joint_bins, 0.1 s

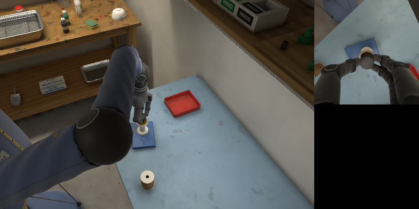R joints 123 8 -108 101 -70 28 120, 691 129 134, 0 1 -100, 46 89 0, 28, tips 0 -27 176, 15 24 178, -15 24 178. Torso joints 555. Base. Camera 612 -594 1017, 14 66 -74, 98 -20 1

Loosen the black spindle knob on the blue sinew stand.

131 127 123 129 134 130 93 23 128 128 128 128 128 128 128 128 128 128 128 128 128
